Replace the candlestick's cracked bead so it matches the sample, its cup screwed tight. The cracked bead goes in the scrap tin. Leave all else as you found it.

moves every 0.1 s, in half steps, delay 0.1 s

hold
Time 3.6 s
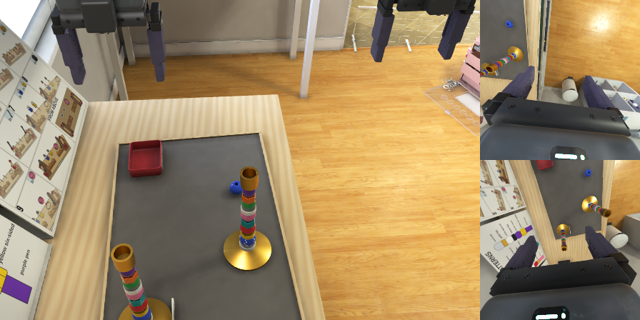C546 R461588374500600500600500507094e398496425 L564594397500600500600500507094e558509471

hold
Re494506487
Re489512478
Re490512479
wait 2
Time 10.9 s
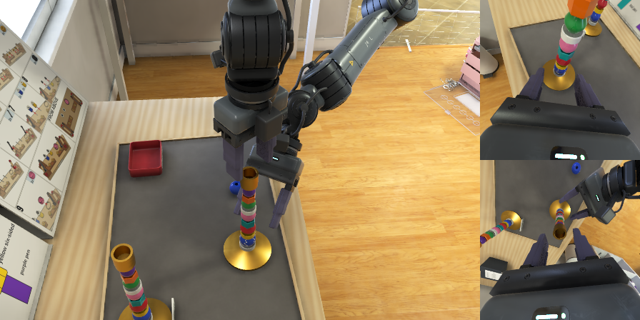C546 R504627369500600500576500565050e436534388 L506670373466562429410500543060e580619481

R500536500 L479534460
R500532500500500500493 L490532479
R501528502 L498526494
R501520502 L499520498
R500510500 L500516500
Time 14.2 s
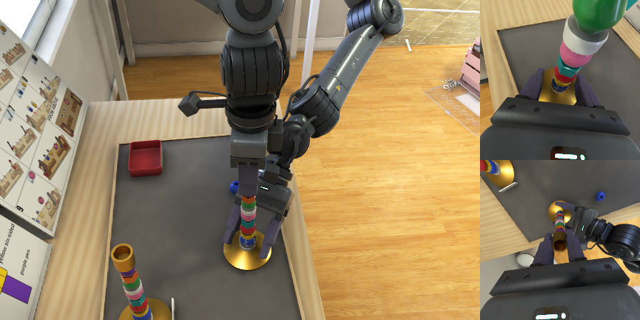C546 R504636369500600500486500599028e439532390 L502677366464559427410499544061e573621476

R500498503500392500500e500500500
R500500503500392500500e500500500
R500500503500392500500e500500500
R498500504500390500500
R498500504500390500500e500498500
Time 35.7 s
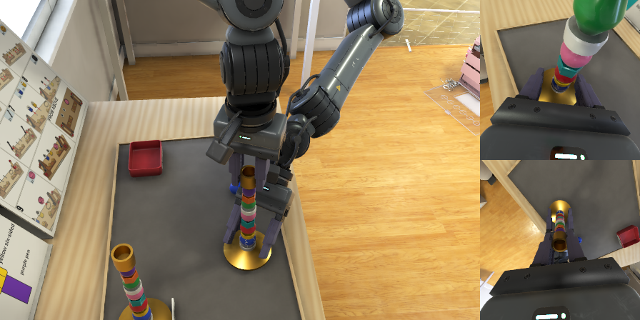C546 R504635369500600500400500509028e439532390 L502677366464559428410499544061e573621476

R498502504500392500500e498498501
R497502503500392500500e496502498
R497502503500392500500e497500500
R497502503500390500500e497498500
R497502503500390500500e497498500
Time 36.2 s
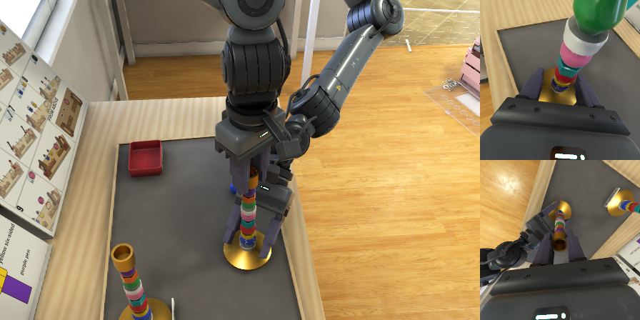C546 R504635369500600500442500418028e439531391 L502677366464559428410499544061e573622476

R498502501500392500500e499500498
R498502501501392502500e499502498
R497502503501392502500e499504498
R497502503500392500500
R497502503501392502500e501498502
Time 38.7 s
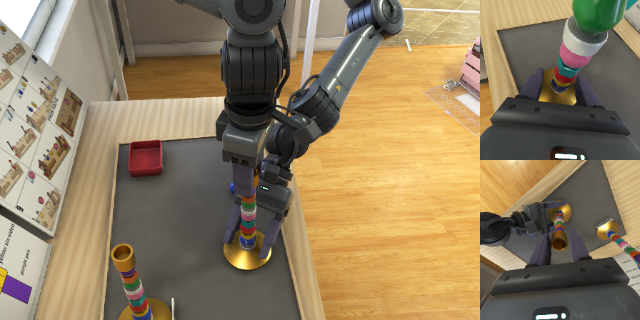C546 R503635369500600500448500414038e435542386 L502677366464559428410499544061e573622476

R501500504500608500500e500500500
R498502504500608500500e501496502
R500500503500608500500e503492503
R500502503502608499500e500500500
R500502503500608500500e500500500
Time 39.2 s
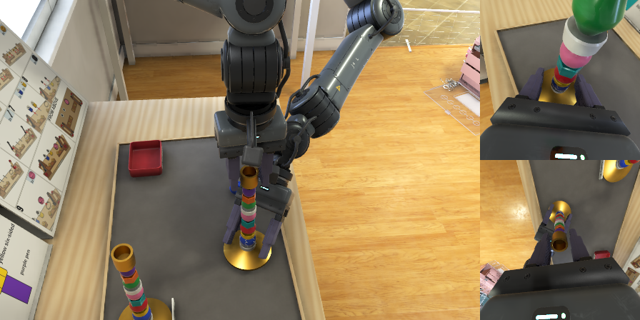C546 R504635369500600500400500501038e435542386 L502677366464559428410500544061e573622476

R498502504500610500500e502504499
R501502504500610500500e500500500
R501502504500608500500e501496502
R500502503500608500500e500500500
R498502504502608499500e500500500
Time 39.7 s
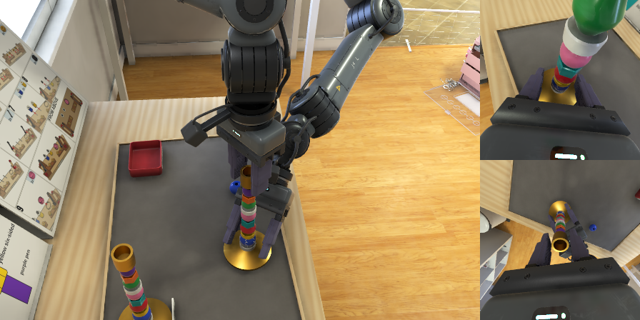C546 R504635369500600499451501587038e436542386 L502677366464559428410499544061e573621476

R498502504502610499500e499504498
R500500503500610500500e500500500
R501502504500608500500e503502500
R501502504500606500500e501496502
R498502504502594499500
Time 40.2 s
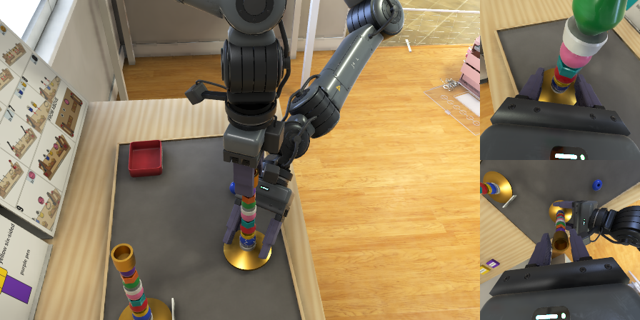C546 R503635369500600499550501587038e436542386 L502677366464559428410499544061e573622476

R500500503502574499500e497508497
R500502503501542502500
hold
hold
R498502504500498500462
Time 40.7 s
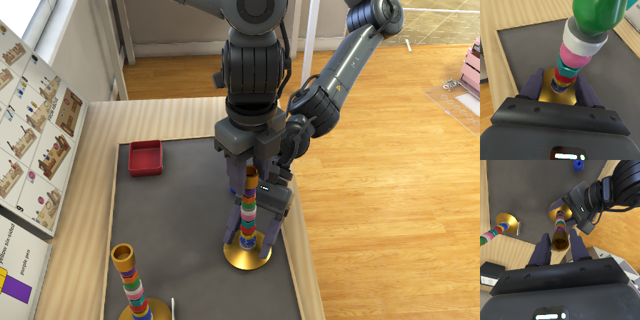C546 R504635369500600500577500564038e436543386 L502677366464559428410499544061e573621476

hold
R500502503
hold
hold
hold
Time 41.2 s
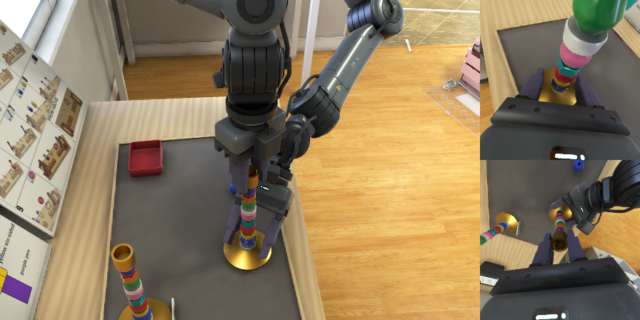C546 R504635369500600500576500565029e436543386 L502677366464559428410499544061e573621476

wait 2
R498502501500486500500
R498502501500464500500
R498502501500434500500
R498502501500406500500e505474509
R497502503500392500500
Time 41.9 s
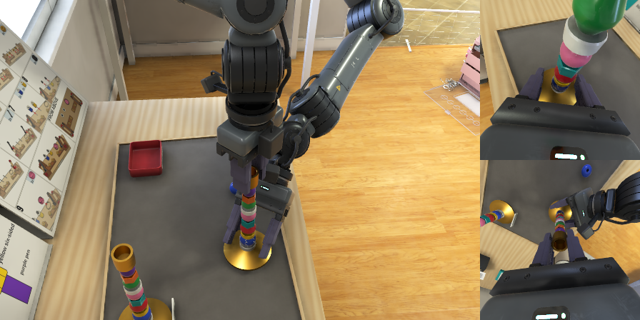C546 R504635369500600500548500588029e436540387 L502677366464559428410499544061e573622476

R497502503500390500500
R498502501500390500500e510470512
R498502501500390500500
R497502503500390500500
R497502503500392500500e506486508
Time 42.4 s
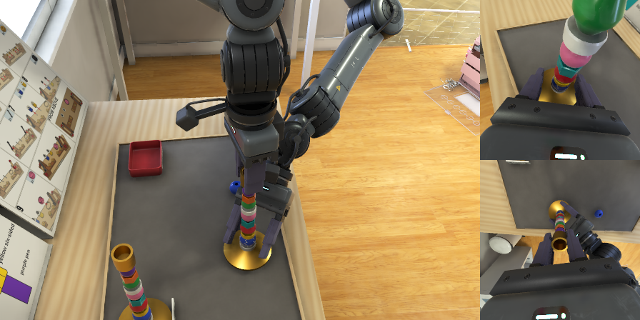C546 R504635369500600500448500586029e438532390 L502677366464559428410499544061e573621476

R498502501500390500500e507492505
R497502503500390500500e504498502
R497502503500390500500e499502498
R497502503500390500500e502502499
R498502501498390501500e503500500
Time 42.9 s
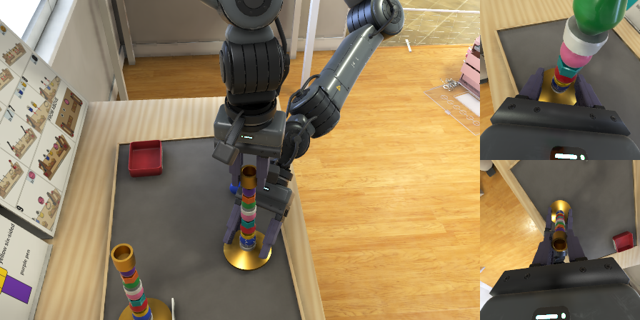C546 R504634369500600500400500498029e439531390 L502677366464559428410499544061e573621476

R498502501498392501500e503502500
R497502503500392500500e501498502
R497502503500392500500e500500500
R498502501498390501500e502504499
R498502501500390500500
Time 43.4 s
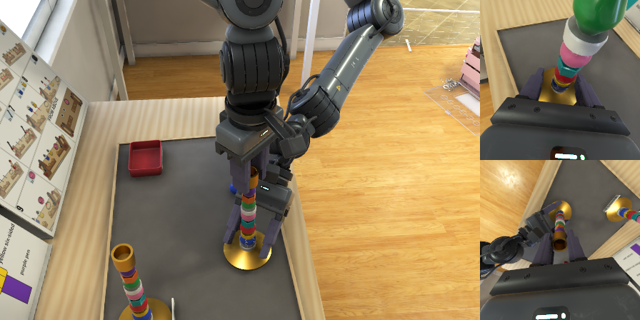C546 R504634369500600500451500413029e439532390 L502677366464559428410499544061e573621476

R497502503500392500500e501496502
R497502503498392501500e497506497
R498502501500392500500
R498502501500392500500e500500500
R498502504498392501500
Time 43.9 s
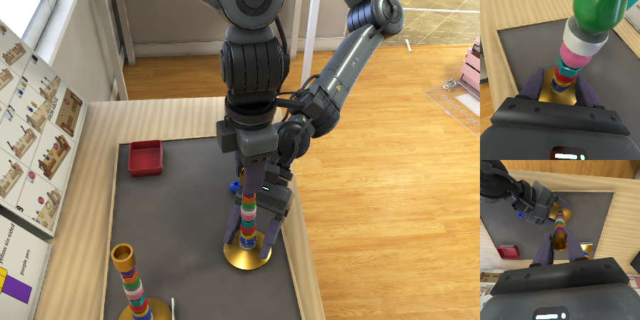C546 R504634369500600500550500413029e439531391 L502677366464559428410499544061e573621476

R500502503500396500500
R500502503500420500500
R497502503500452500500
R497502503500478500500
hold
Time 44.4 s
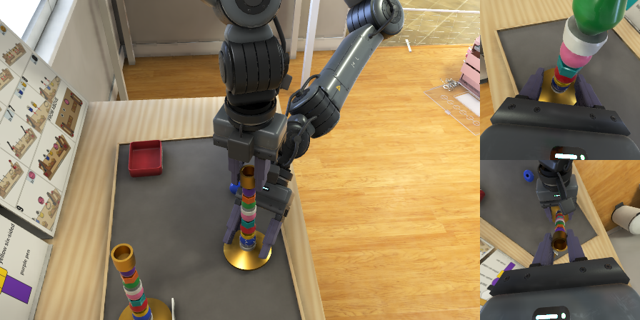C546 R504634369501600500595499468029e440528393 L502677366464559428410499544061e573621476

hold
R500500503
R500496503
hold
hold
hold
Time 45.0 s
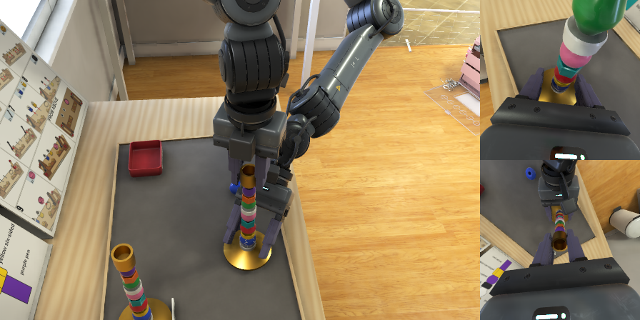C546 R504634369500600500595500469029e440527393 L502677366464559428410500544061e573621476

hold
hold
hold
R499502506
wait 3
R500490503 L504518515
R498476501 L507504518
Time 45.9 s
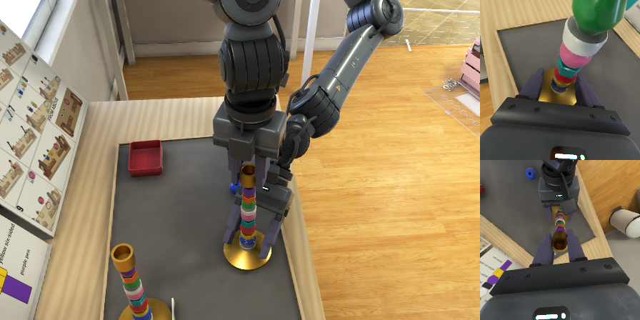C546 R503634369500600500595500469029e440527393 L502677366464559428410500544061e573621476

R493454498 L511488525
R485440489 L514468533
R467446470 L518452537
R446464454 L522444539502500499494
R431476446 L512428524
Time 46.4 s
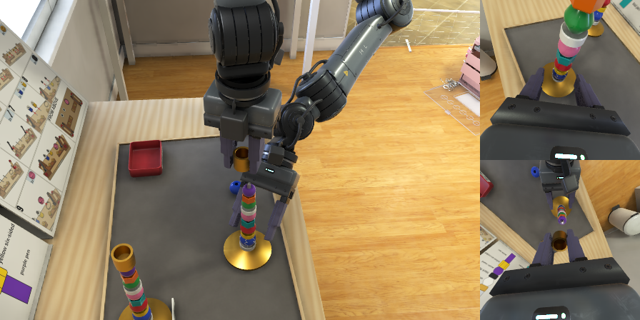C546 R498621365501600500595499469029e433519395 L506670374465561429410500544060e582618482

R426482439 L502412506500500500489
R428488442 L498402494
R438490450 L498402494500500500495
R455492465 L499408496
R474496478 L497420497
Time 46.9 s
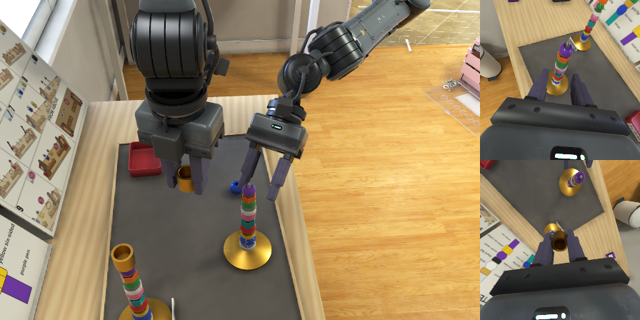C546 R479617351501600500595499469029e422518394 L507645376465561429410500544044e587609478

R488498489 L499442496
L499466498
R500500500 L499484498
hold
hold
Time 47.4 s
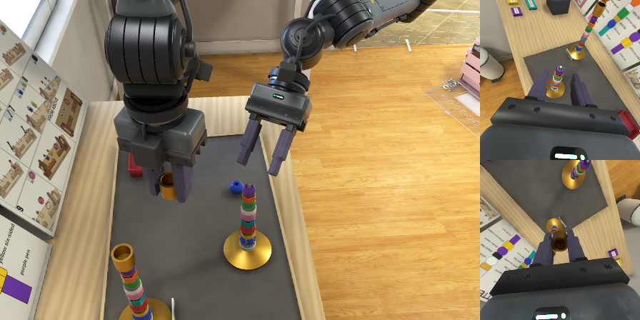C546 R477616349500600500595500469029e421518394 L507633375466562429410500544044e587605474

hold
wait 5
R500500497
L497502500
R500498497
L500500500
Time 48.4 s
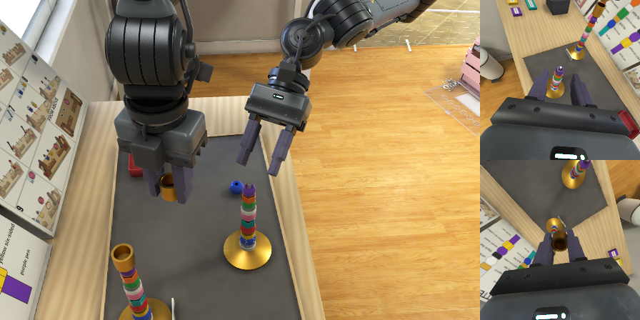C546 R477616348500600500595500469029e422518394 L506634375465561429410500544044e587606474

hold
R500500500 L499500498500500500496
L496504493
L493508485500500500490
L487514475
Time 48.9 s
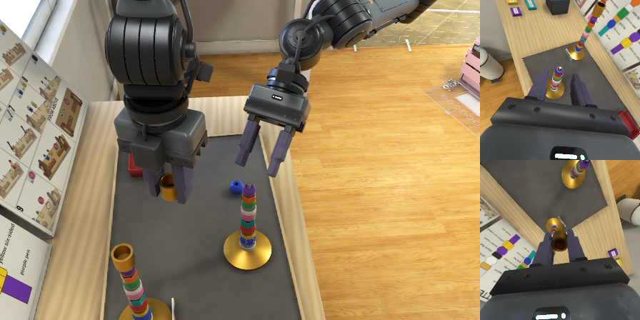C546 R477616348500600500595500469029e422518394 L506634374465562429410500544044e586606473

L483518467500500500487
L485514473
L490510482
hold
hold
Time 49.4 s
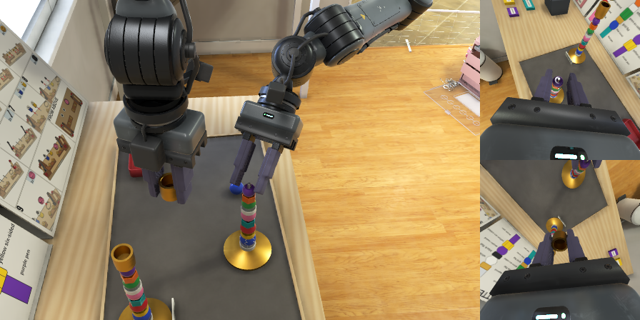C546 R477616348500600500595500469029e422518394 L502638368465562429410500544031e582607469

L502500499
L502500499500500500482
hold
hold
hold
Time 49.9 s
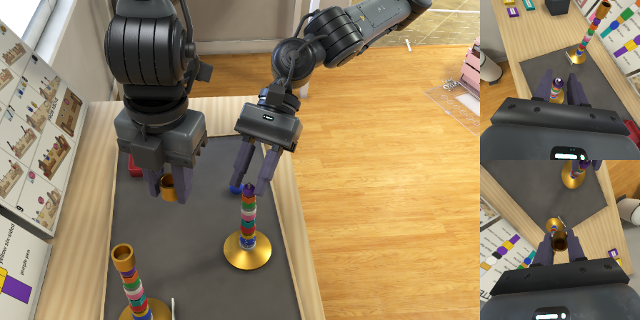C546 R477616348500600500595500469029e422518394 L502638367465562429410500544022e582607469

hold
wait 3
L498488501
L498472501
L499450498
L496438501
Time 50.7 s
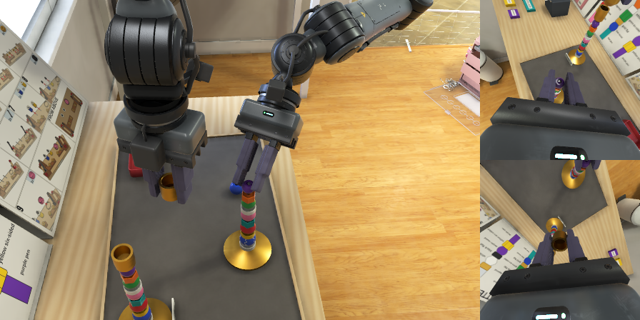C546 R477616348500600500595500469029e422518394 L502634368466562429410500544021e582605467

L488450510
L477472519
L460500533
L449528542
L454558538
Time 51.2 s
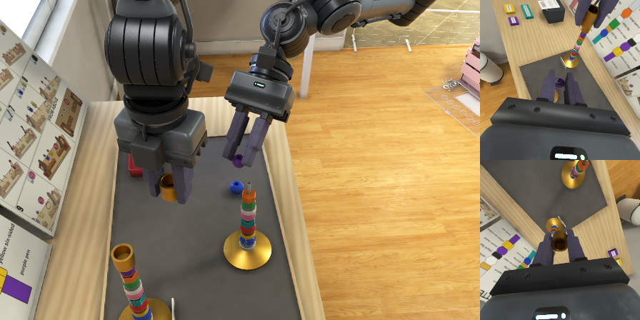C546 R477616348500600500595500469029e422518394 L496626373465562429410500544021e580604465

L465582529
L474594522
L480598517
L483600514
L486602514
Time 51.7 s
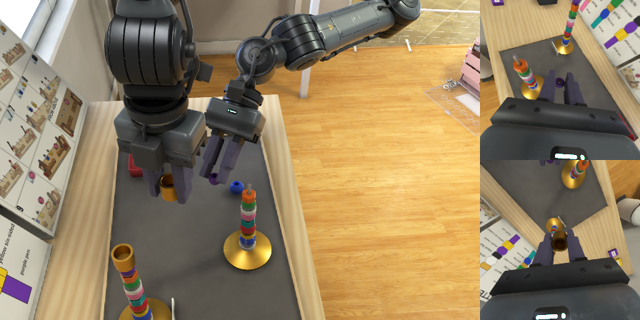C546 R477616348500600500595500469029e422518394 L487650380465562429410500544021e577615473

L491600511
L494596505
L497580503
L498560501
L500538500
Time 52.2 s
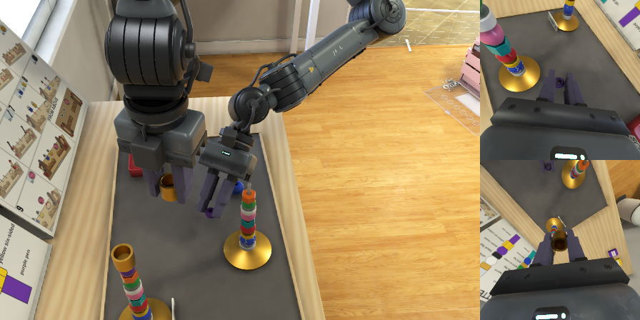C546 R477616348500600500595500469029e422518394 L485675382465562429410500544021e573622476

L502522499500500500511
L502510499
hold
hold
hold
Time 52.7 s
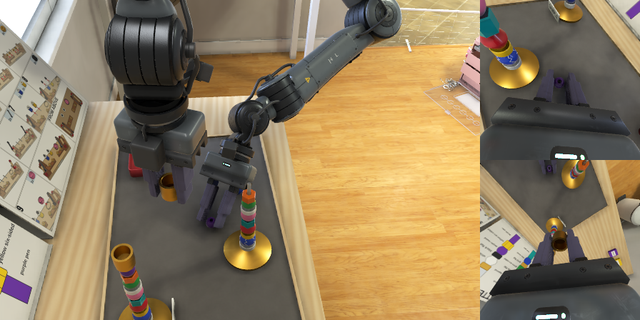C546 R477616348500600500595500469029e422518394 L485679382465562429410500544032e572622476

hold
L500486500
L500470500
L506446498
L512426495500500500503
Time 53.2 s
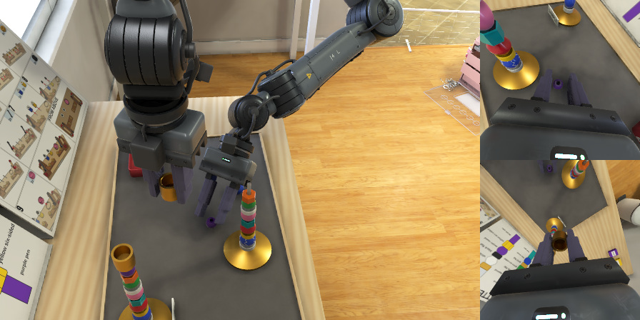C546 R477616348500600500595500469029e422518394 L485672382465561429410500544032e574620476

L531416490
L545412486500500500507
L557414481
L559418480500500500509
L556422482
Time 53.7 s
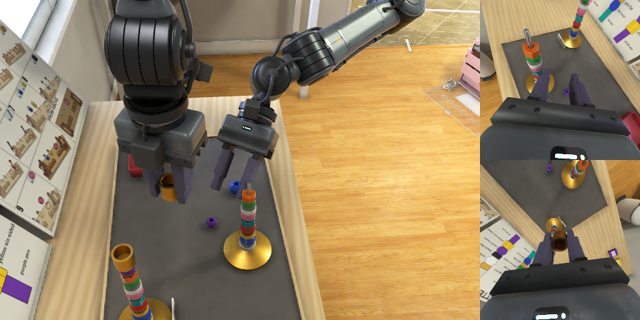C546 R477616348500600500595500469029e422518394 L498649378465561429410500544042e584610475

L548432486
L535452489
L520470493
L509486495
hold
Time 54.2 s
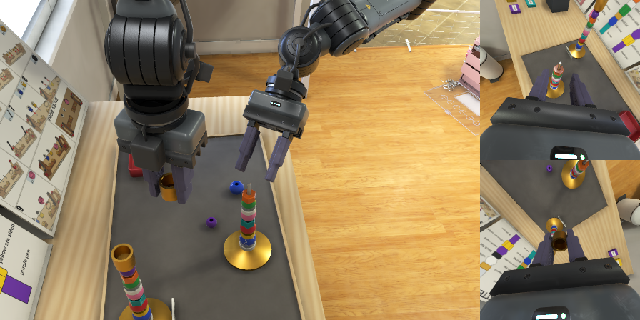C546 R477616348500600500595500469029e422518394 L506637375465561429410500544042e588604474

hold
L500500500
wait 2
L496504493
L493510485500500500493
L487514475
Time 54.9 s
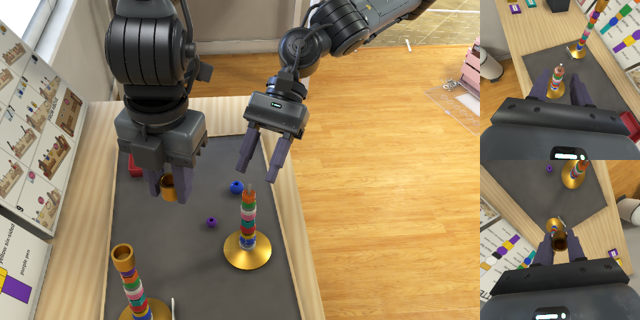C546 R477616348500600500595500469029e422518394 L505638374466561429410500544042e587604473

L483518467500500500491
L484516472
L490510482
L498504491
L500502497
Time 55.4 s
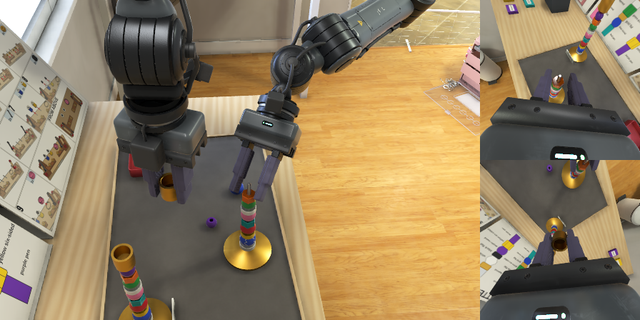C546 R477616348500600500595500469029e422518394 L502642368465561429410500544033e583605469

hold
L500500500500500500478
hold
hold
hold
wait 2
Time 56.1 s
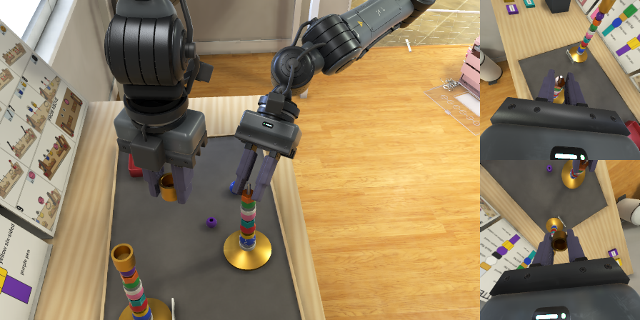C546 R477616348500600500595500469029e422518394 L502642367466561429410500544022e583605469

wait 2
L498488501
L498472501
L500450500
L499432498
L494434502
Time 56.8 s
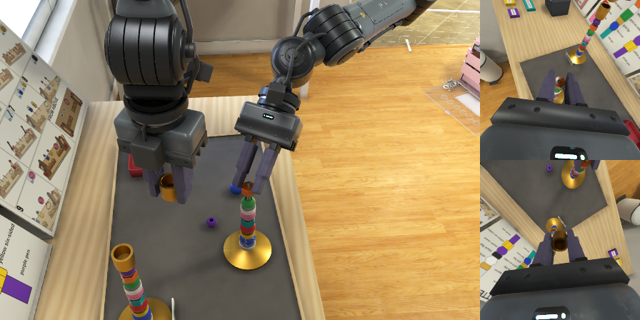C546 R477616348500600500595500469029e422518394 L502633368466561429410500544022e584601466

L486448509e495484481
L470474520e488498486
L452504533e481512490
L441532539e477528498
L439556543
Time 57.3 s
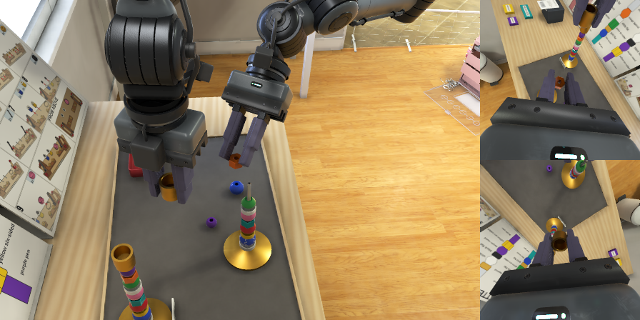C546 R477616348500600500595500469029e422518394 L494626373466561429410500544022e580602463

L444572539
L452582533501500502500
L456584532
L458584530
L459588529
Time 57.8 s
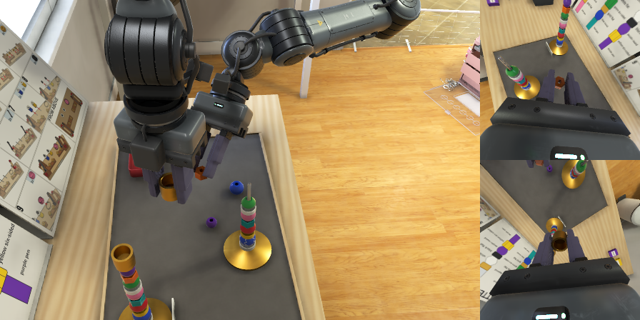C546 R477616348500600500595500469029e422518394 L480647383465562430410499544022e574613468

L464588525
L476590518
L486590512
L494576505
L498558501
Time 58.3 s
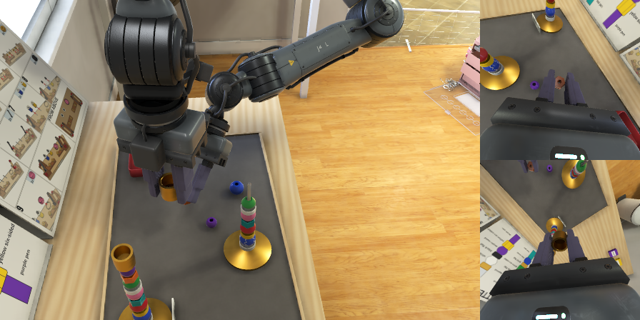C546 R477616348500600500595500469029e422518394 L473672388465562430410499544022e569620470

L500536500
L500520500500500500511
L500510500
hold
hold
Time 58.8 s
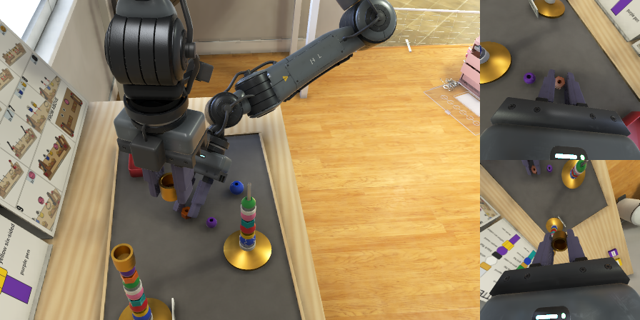C546 R477616348500600500595500469029e422518394 L473679388465562429410499544026e567621470

hold
hold
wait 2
L500488500
L500474500
L504454499
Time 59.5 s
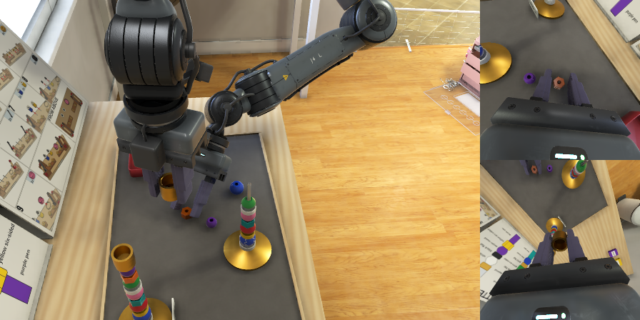C546 R477616348500600500595500469029e422518394 L473677388465562429410499544033e568620470

L513436494500500500503
L533428486
L555432478500500500505
L568438475
L573442472
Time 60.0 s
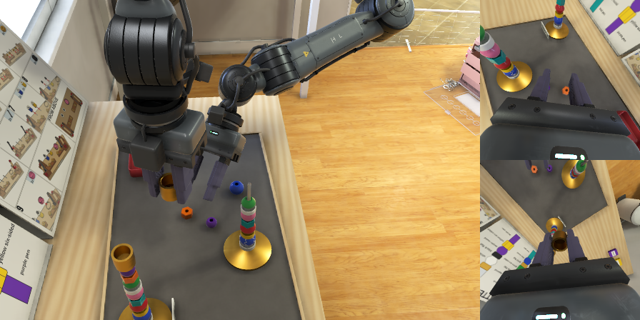C546 R477616348500600500595500469029e421518394 L484659384465562429410499544038e578613471

L573444472
L572446471500500500504
L568450472
L559456477
L542470485
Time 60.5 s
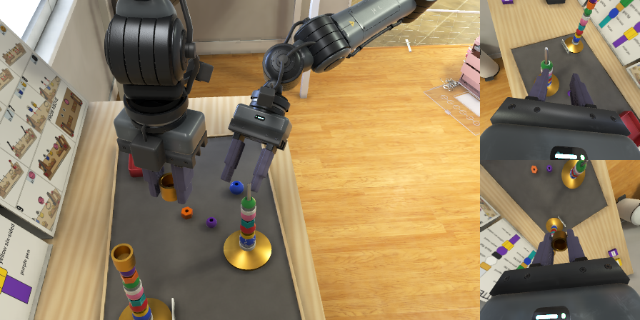C546 R477616348500600500595500469029e422518394 L503644377465561429410499544042e588603473

L526482491
L510492497
hold
hold
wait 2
L496504493
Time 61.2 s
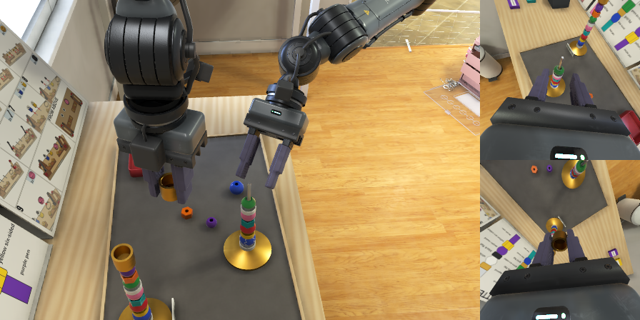C546 R477616348500600500595500469029e422518394 L506642376465562429410499544042e590601474

L492508484499500498493
L487514472
L485518466500500500491
L487514472
L490510482
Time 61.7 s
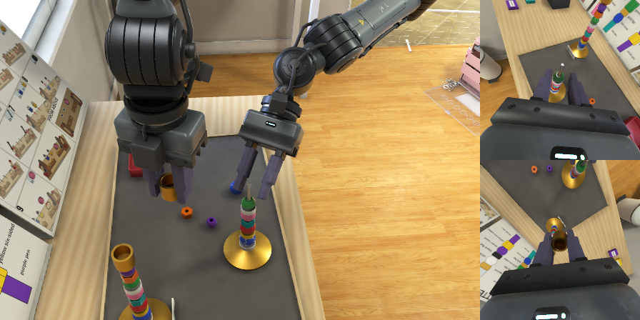C546 R477616348500600500595500469029e422518394 L503645369465561429410500544033e585603469

L495506491
hold
hold
L500500500500500500482
hold
hold
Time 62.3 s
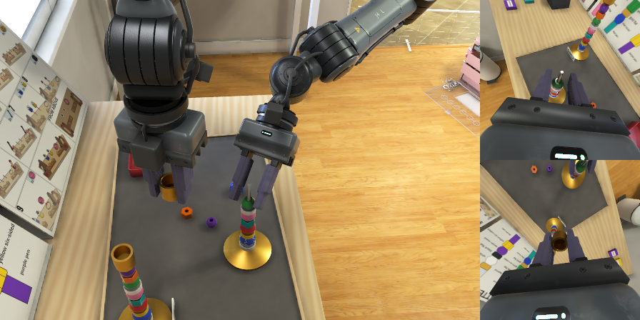C546 R477616348500600500595500469029e422518394 L502646368465561429410500544031e584603468

hold
hold
L498500501
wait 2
L498488501
L498472501
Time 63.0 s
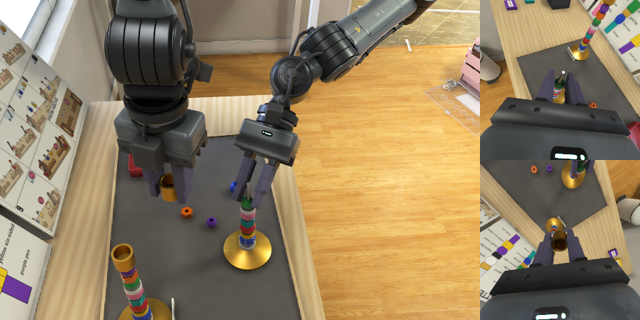C546 R477616348500600500595500469029e422518394 L502645368466561429410500544024e584603468

L500448500
L500430500
L500422500
L498426504
L500450518
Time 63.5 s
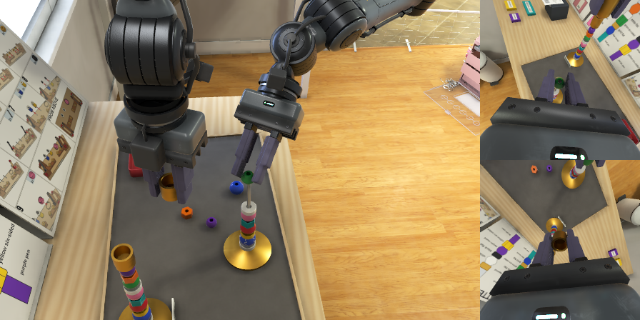C546 R477616348500600500595500469029e422518394 L502627368465561429410500544024e586595464

L501480536
L500508552
L499534561
L500564550
L500586534
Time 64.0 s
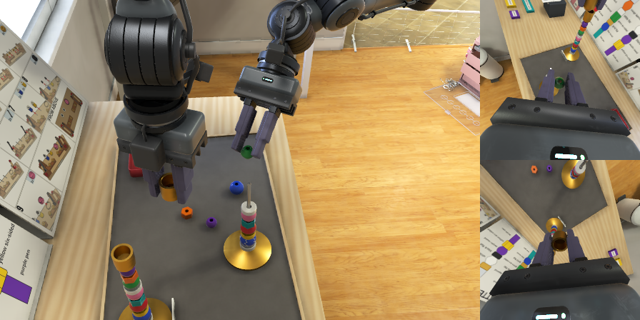C546 R477616348500600500595500469029e421518394 L502632381466562429410500544024e590599472

L500596521
L502598514
L502598512
L501600510
L499598508
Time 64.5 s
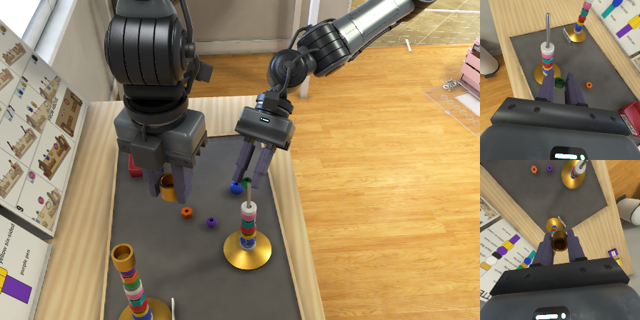C546 R477616348500600500595500469029e422518394 L502659385465562429410500544024e588610482

L499592506
L500576503
L500556500
L502536499
L500522500500500500510
